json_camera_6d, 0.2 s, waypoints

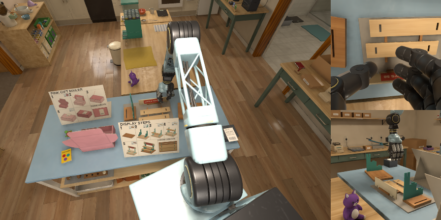R -6 -95 1302, -9 60 79, -99 2 -13, 26, tips 0 -26 176, 30 23 178, 0 24 178, -30 24 178. Camera 1214, 0 -59 -80
{"arm": {"position": [-0.006, -0.095, 1.302], "rotation": [0.092, 0.798, -0.596, -0.991, 0.017, -0.129], "gripper": 0.026, "thumb": [0.000, -0.026, 0.176], "index": [0.030, 0.023, 0.178], "middle": [0.000, 0.024, 0.178], "ring": [-0.030, 0.024, 0.178]}}

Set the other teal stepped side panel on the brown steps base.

{"arm": {"position": [-0.061, -0.098, 1.298], "rotation": [0.109, 0.796, -0.595, -0.990, 0.031, -0.140], "gripper": 0.026, "thumb": [0.000, -0.026, 0.176], "index": [0.030, 0.023, 0.178], "middle": [0.000, 0.024, 0.178], "ring": [-0.030, 0.024, 0.178]}}
